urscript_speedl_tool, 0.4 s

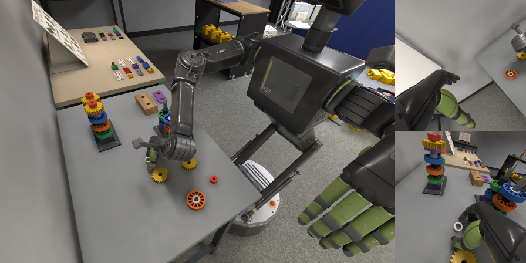R -132 547 388, -40 91 -9, -23 0 97, 27, tips 15 17 124, 15 75 126, 7 43 73, -10 40 66, -21 39 59. L 221 256 120, 0 100 0, 85 0 53, 96, tips 15 12 123, 21 -106 124, 4 -106 125, -13 -107 122, -28 -104 102. Base. Camera 565, 5 71 70, 100 -7 0

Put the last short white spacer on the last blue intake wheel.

speedl(in_tool([-0.001, 0.001, 0.001, 0.00, 0.00, 0.00]), a=5) # right
rq_move(206) # right
set_thumb([0.000, 0.012, -0.001]) # right
set_index([0.000, -0.014, -0.001]) # right
set_middle([-0.002, 0.000, -0.001]) # right
set_ring([0.003, 0.000, 0.000]) # right
set_little([-0.001, -0.003, 0.000]) # right
speedl(in_tool([0.000, 0.001, 0.000, 0.00, 0.00, 0.00]), a=5) # left
rq_move(0) # left
set_thumb([0.000, 0.000, 0.000]) # left
set_index([0.000, 0.000, 0.000]) # left
set_middle([0.000, 0.000, 0.000]) # left
set_ring([0.000, 0.000, 0.000]) # left
set_little([0.000, 0.000, 0.000]) # left
set_base([0.000, 0.000, 0.000])
